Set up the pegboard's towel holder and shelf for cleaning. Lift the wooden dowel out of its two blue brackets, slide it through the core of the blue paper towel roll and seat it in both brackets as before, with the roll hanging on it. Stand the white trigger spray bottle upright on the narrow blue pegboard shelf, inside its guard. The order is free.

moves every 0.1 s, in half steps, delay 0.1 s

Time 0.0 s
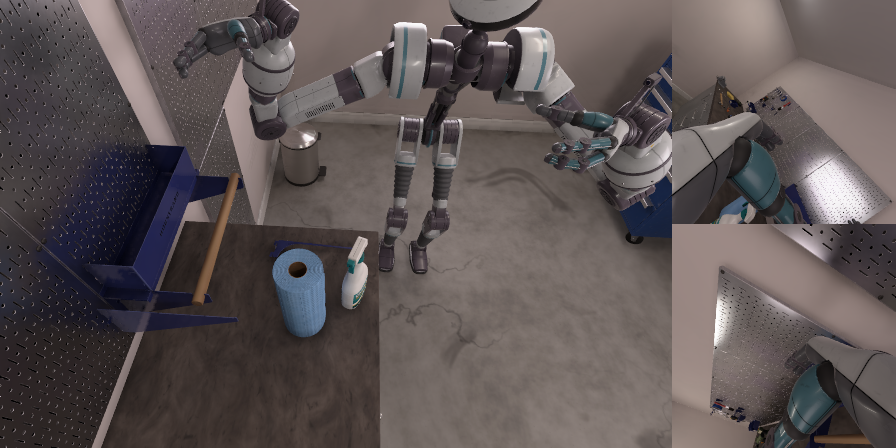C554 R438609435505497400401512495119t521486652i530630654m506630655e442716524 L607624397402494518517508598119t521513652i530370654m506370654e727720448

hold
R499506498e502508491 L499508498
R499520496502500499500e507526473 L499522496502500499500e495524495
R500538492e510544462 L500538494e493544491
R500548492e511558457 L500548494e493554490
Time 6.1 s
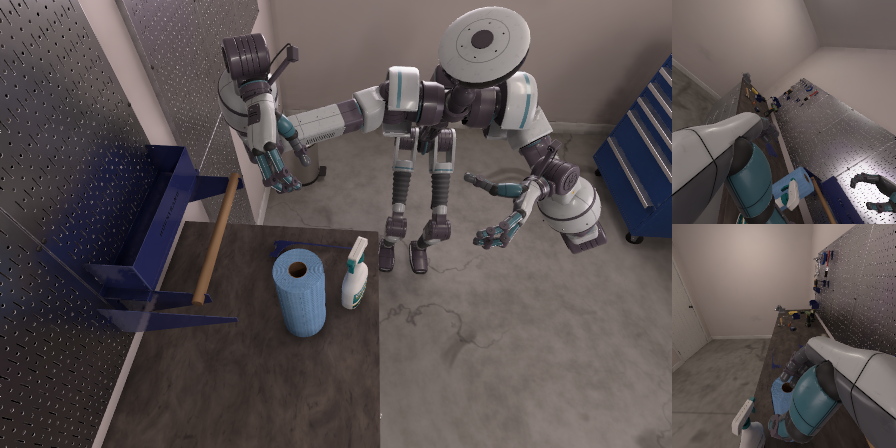C554 R482649392552584484478495403056t521520653i530596655m506596654e443705481 L579671387400508506506500600119t521530642i530354643m506354644e705756429

R535524469501462510500e515496471 L476512494503498497500
R535524469500462508500e512492478 L477508492503496495500
R534526472500462506500e515498473 L477510494
R534528474498462507500e521506463 L477514494501498498500
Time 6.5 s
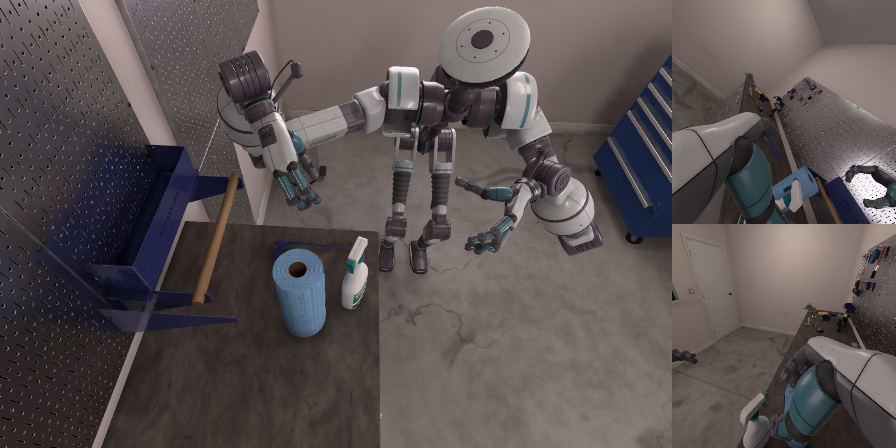C554 R489654387549587499506495400056t521520653i530596655m506596654e447703474 L574674386401510504504498600119t521530642i530354643m506354644e701756427

R534528474498462507500 L477514492501498498500
R534528472497462505500 L476510490501496496500
R532530474495462504500e523510464 L477512492503496495500
R533530478495462504500e515502479 L476510494
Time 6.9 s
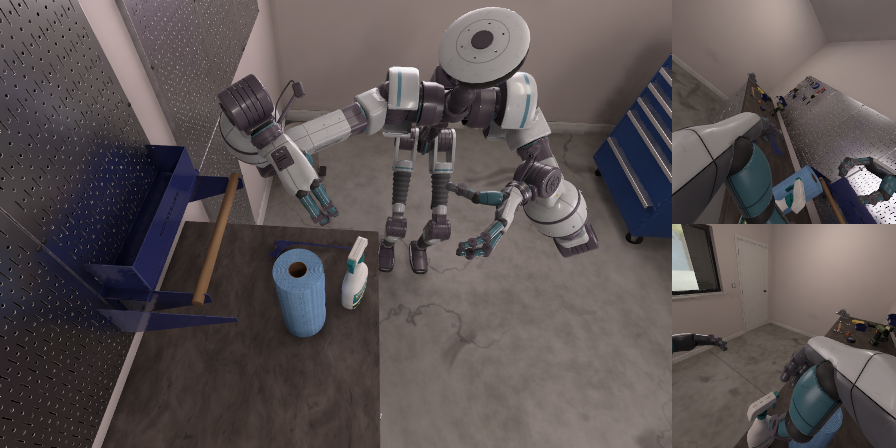C554 R496661381543589511537493407056t521520653i530596655m506596654e452705466 L568677384401513502502496600119t521530642i530354643m506354644e697756425

R532530481494460502500e514500482 L476510494501498498500
R531532479494460502500 L477512494501496496500
R529534479494462500500 L477512492501496496500e487492491
R529534479494462500500e523508471 L477510492501496496500
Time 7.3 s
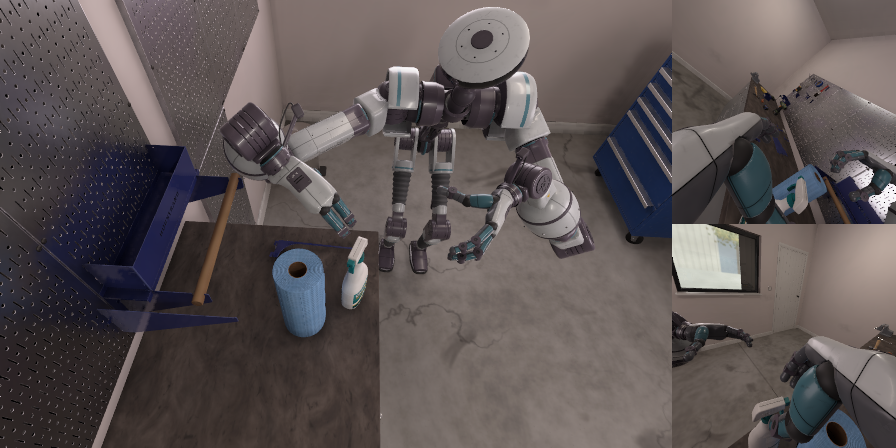C554 R502667378539590518559490420056t521520653i530596655m506596654e456706460 L564679383401515500500496600119t521530642i530354643m506354644e693755423

R528534482493462498500e516496477 L476510494
R531532483491462498500e520502476 L476512494501498496500
R529532484491462498500e525504470 L477510494501496496500
R530534481493462498500e522498475 L477510494
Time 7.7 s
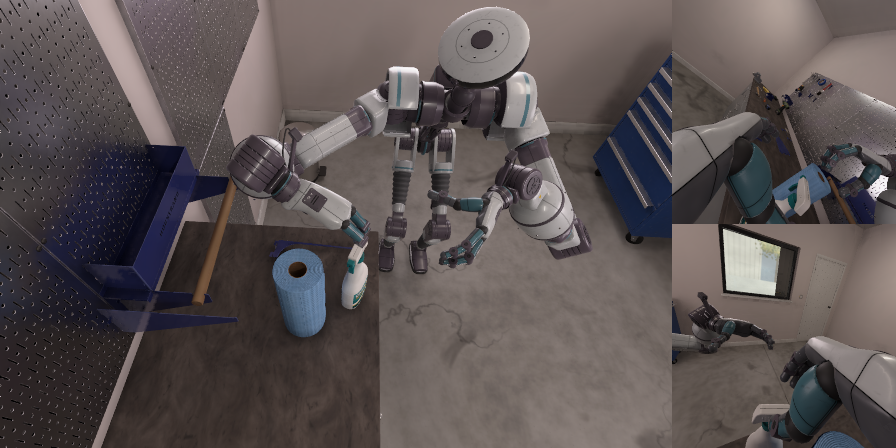C554 R509675374533591523581485443056t521520653i530596655m506596654e460707455 L558682381402518498497495600119t521530642i530354643m506354644e690754422

R527530484494466500500e521496478 L477510494501498498500
R520522488494474500500e514490484 L482506497501498498500
R513514494498484499500e508494492 L491500498
Re500494500 L496500501
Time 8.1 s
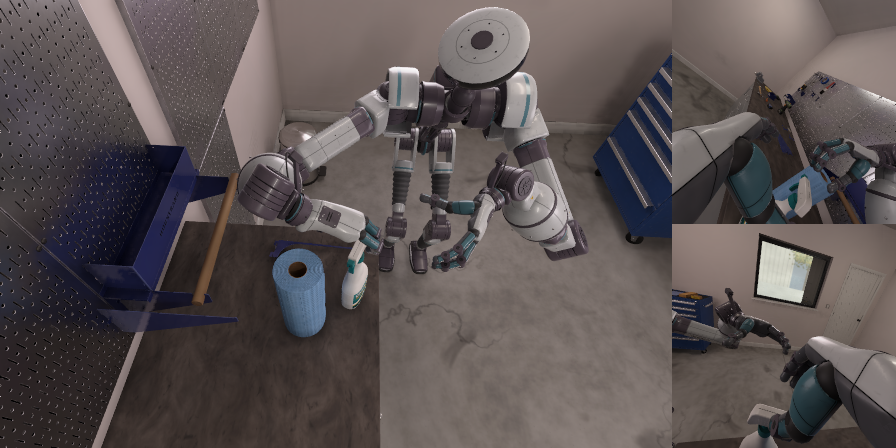C554 R512679372530592525589483457056t521520653i530596655m506596654e464705451 L555683380402519497496494600119t521530642i530354643m506354644e686754421

L498502501499500498500
hold
Rt500501500i500499500m500499500 L500500500
R495504497506498498500t500505500i500495500m500496500
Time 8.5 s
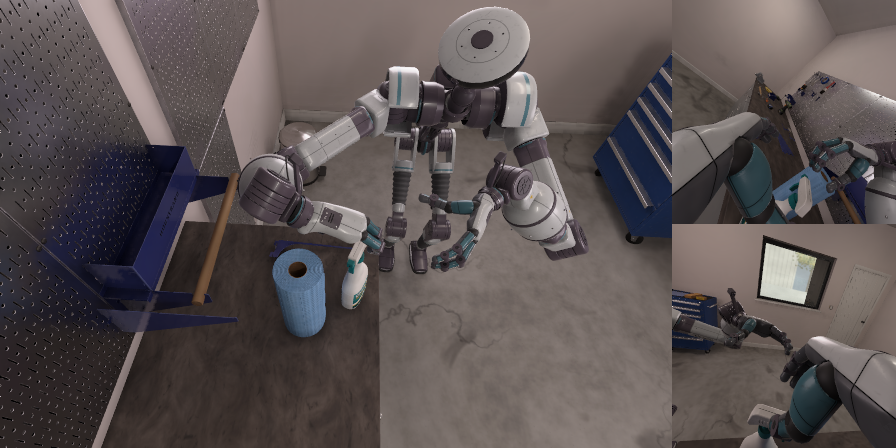C554 R512679372530592525589483457056t521520653i530596655m506596654e463705451 L555683380402520497496495600119t521530642i530354643m506354644e686753420

R493510496513496494500m500495500
R495526495520496490500t500505500i500495500m500495500e507510494
R496544499522496490500t500505500i500497500m500499500e494512508
R499552504517496493500t500499500i500499500e489520513
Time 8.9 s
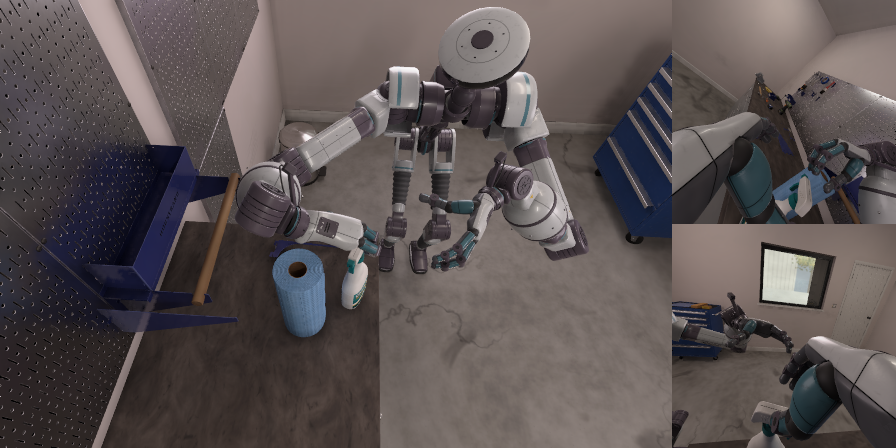C554 R511684372534586537589483458045t522526653i530590655m506591654e464707451 L555683380402520497496495600119t521530642i530354643m506354644e686754420

R505548511t500499500i500499500m500499500e485526519
R512546513t500499500i501500500m500499500
R512546513t500501500i501500500
R509542510i500501500
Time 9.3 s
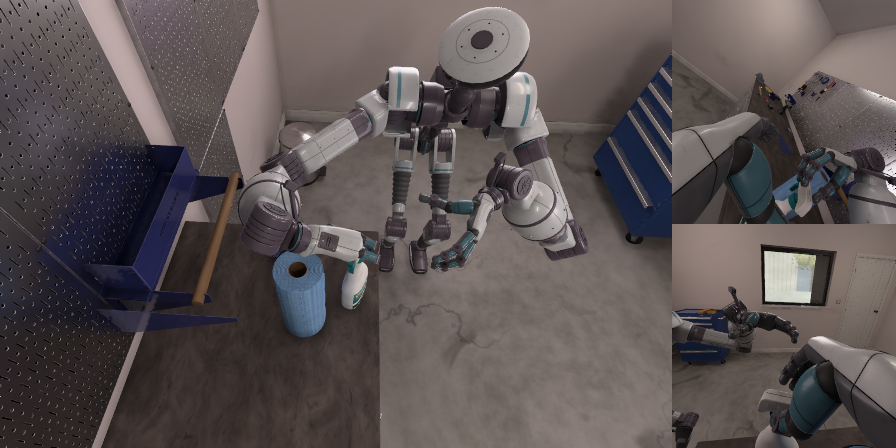C554 R513694374535585540589483458045t521525653i530590655m506590654e461712454 L555683380402520497496495600119t521530642i530354643m506354644e686753420

R507534509i499500500
R504520505
hold
hold
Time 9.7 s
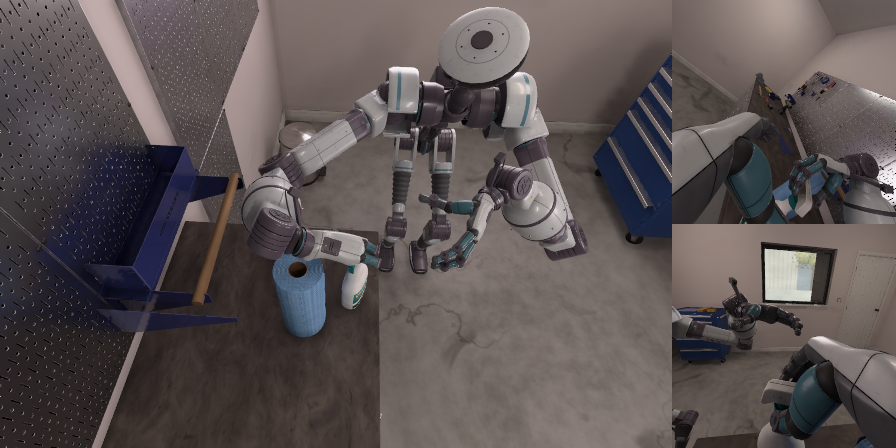C554 R514699376535585540589483458044t521525653i529590655m506590654e460716456 L555683380402520497496495600119t521530642i530354643m506354644e686753420

Ri500499500m500499500
Rt500504500i500495500m500496500
Rm500495500
Rt500504500i500495500m500495500
Rt500504500i500495500m500495500
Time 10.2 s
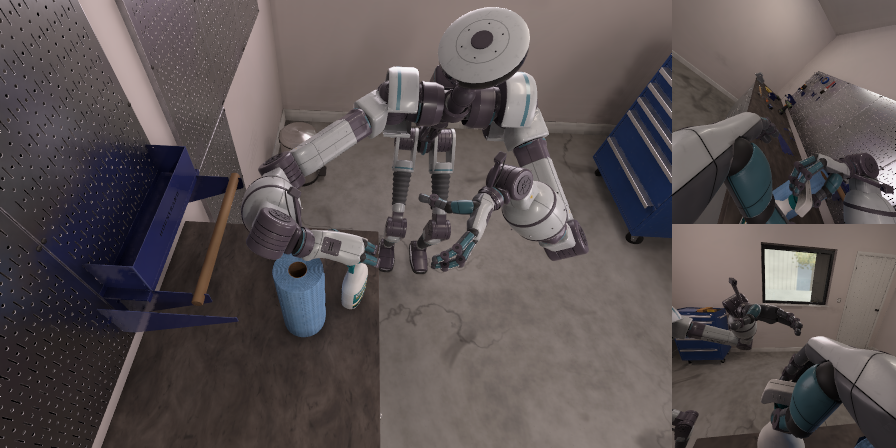C554 R514699376535585540589483458036t522529653i529585655m506586654e460716456 L555683380402520497496495600119t521530642i530354643m506354644e686754420

Rt500504500i500495500m500495500
Rt500504500i500495500m500495500
Rt500504500i500495500m500495500
Rt500504500i500495500m500495500
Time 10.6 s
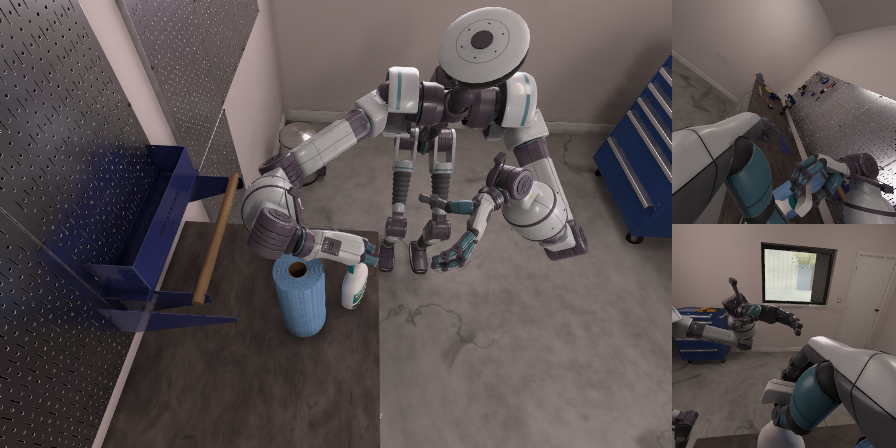C554 R514699376535585540589483458025t522533653i529579655m506579654e460716456 L555683380402520497496495600119t521530642i530354643m506354644e686754420

Rt500504500i501500500m500495500
Rt500501500m500495500
Rt500503499i500496499m500499500
Rt501515496i499488497m500496498
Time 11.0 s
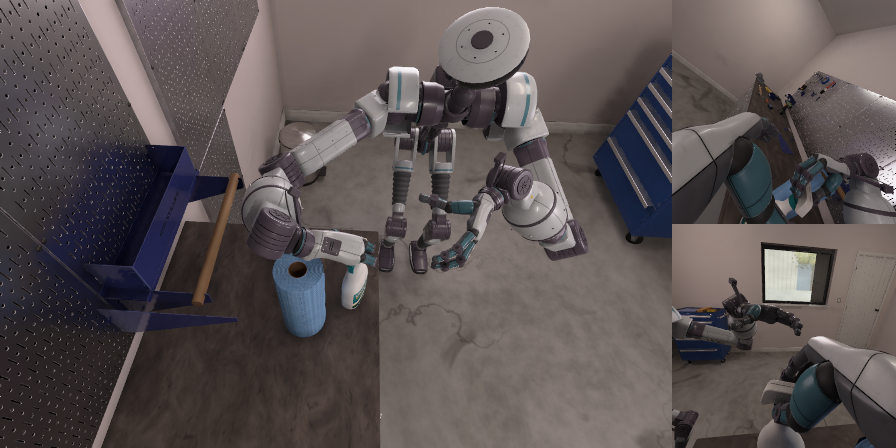C554 R514699376535585540589483458022t522535653i530578655m506576655e460716456 L555683380402520497496495600119t521530642i530354643m506354644e686754420

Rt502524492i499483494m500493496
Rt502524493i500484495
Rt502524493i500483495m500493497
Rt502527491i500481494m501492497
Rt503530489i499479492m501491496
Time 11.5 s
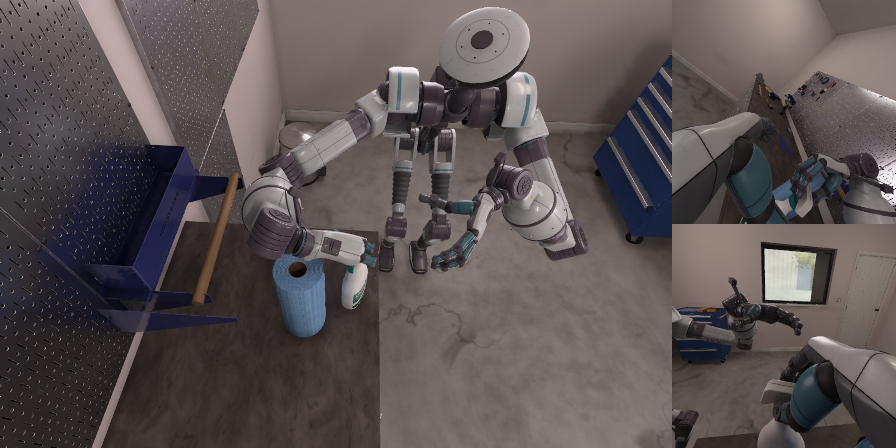C554 R514699376535585540589483458018t522537653i530576655m506575654e460716456 L555683380402520497496495600119t521530642i530354643m506354644e686754420

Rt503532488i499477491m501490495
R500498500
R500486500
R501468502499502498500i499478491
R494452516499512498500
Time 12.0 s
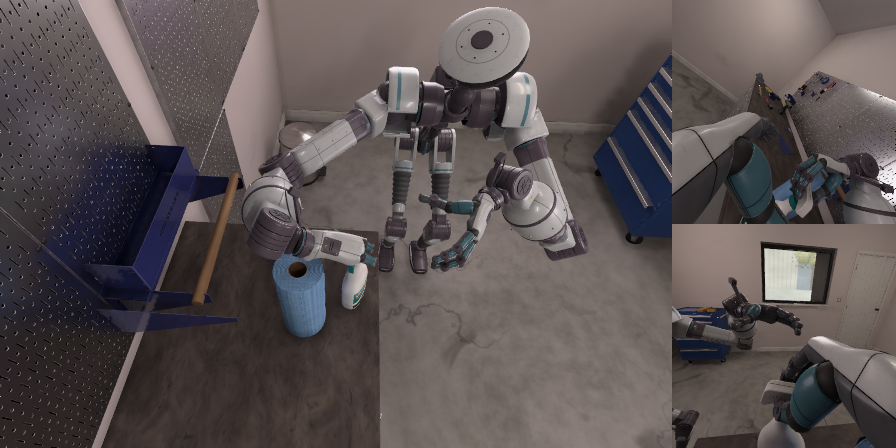C554 R514698376535585540589483458017t521537653i530576655m506575654e460715456 L555683380402520497496495600119t521530642i530354643m506354644e686754420

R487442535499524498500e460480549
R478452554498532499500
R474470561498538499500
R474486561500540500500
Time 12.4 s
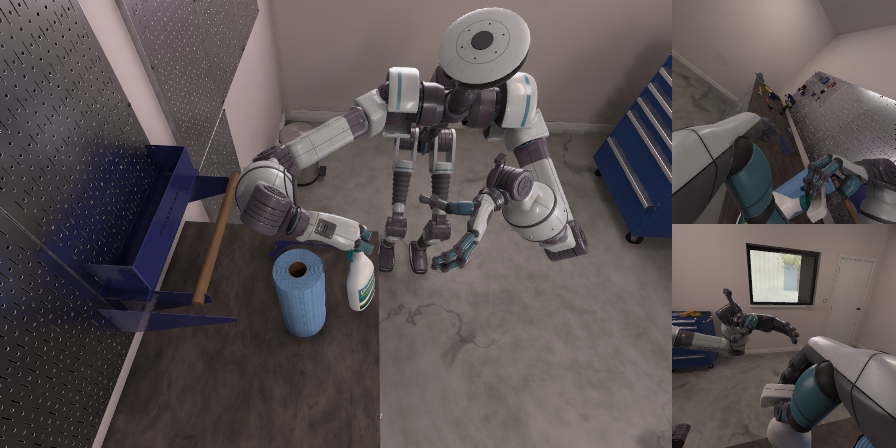C554 R512689383542585533580483443017t520538653i530575654m506576654e450713470 L555683380402520497496495600119t521530642i530354643m506354644e686754420

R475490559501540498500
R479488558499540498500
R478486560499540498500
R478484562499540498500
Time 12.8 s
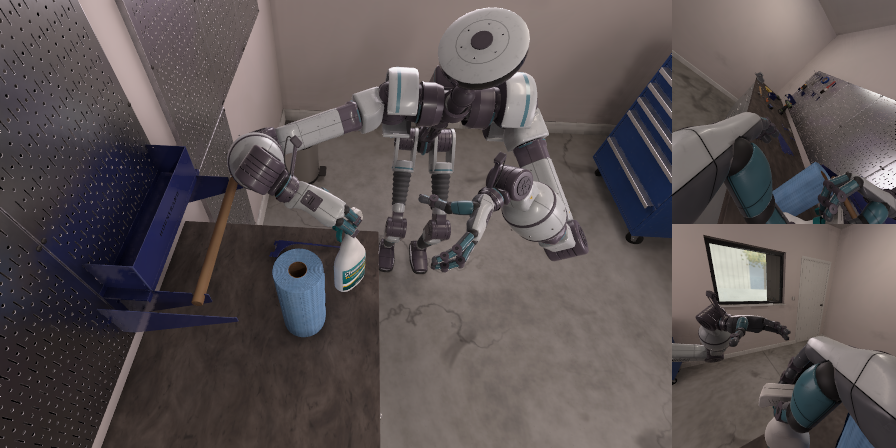C554 R507688394549585521561484422017t520538653i530575654m506576654e438712493 L555683380402520497496495600119t521530642i530354643m506354644e686754420

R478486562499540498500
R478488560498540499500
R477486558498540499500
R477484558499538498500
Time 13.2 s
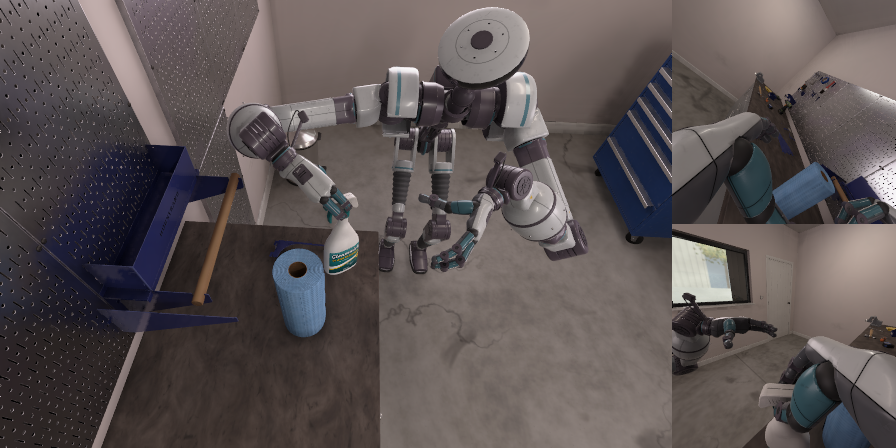C554 R503686406554584506536484408017t520538653i530575654m506576654e432705520 L555683380402520497496495600119t521530642i530354643m506354644e686754420

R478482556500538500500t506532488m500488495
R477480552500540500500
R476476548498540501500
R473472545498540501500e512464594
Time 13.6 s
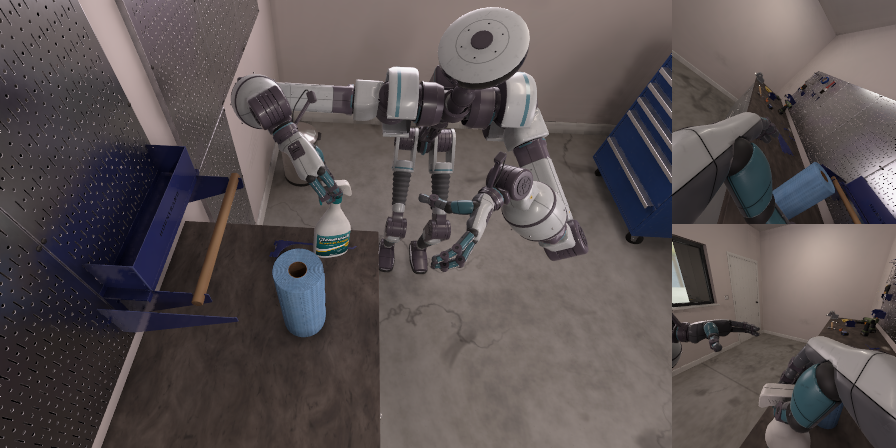C554 R498683416554584491508484402017t521538653i529575654m505575654e432695544 L555683380402520497496495600119t521530642i530354643m506354644e686754420

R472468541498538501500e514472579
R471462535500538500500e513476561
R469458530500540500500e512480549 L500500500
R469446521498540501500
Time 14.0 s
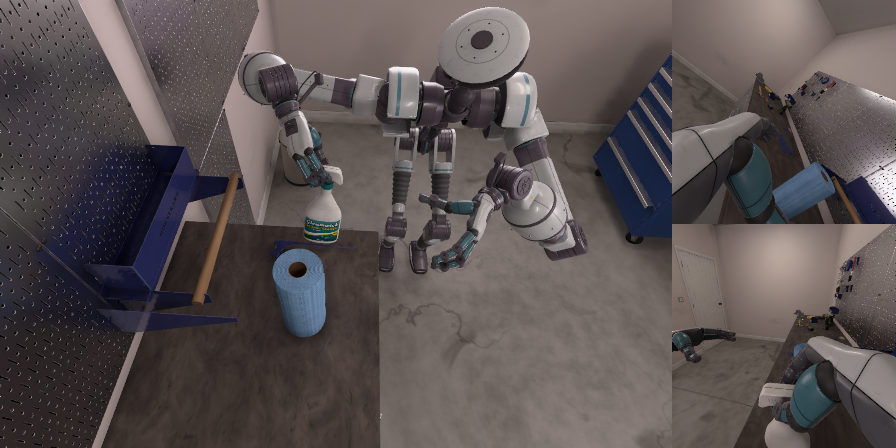C554 R492677423549584477481485403017t522538653i529575654m505575654e435690558 L555683380402520497496495600119t521530642i530354643m506354644e686753420

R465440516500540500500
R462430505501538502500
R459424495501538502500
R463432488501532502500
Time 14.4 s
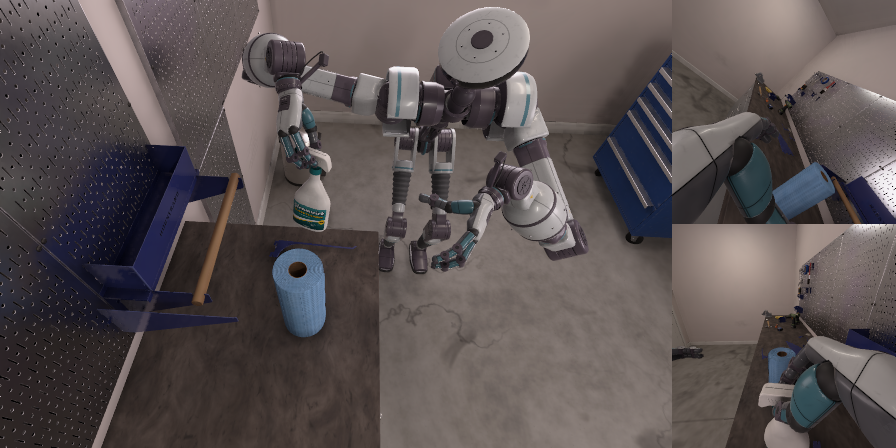C554 R484665425541584464455485412017t522538653i529575654m505574654e434689553 L555683380402520497496495600119t521530642i530354643m506354644e686753420

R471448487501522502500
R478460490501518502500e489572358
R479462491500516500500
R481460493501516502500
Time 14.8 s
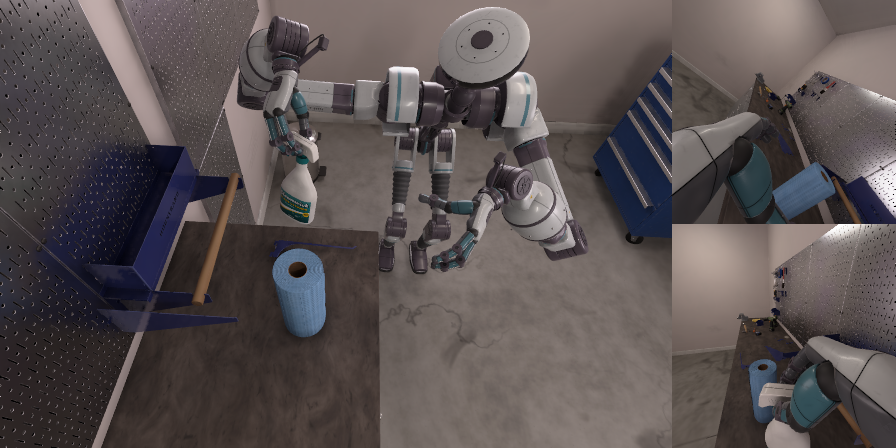C554 R478654423535584457440485421017t522538653i529575654m505574654e432700528 L555683380402520497496495600119t521530642i530354643m506354644e686753421

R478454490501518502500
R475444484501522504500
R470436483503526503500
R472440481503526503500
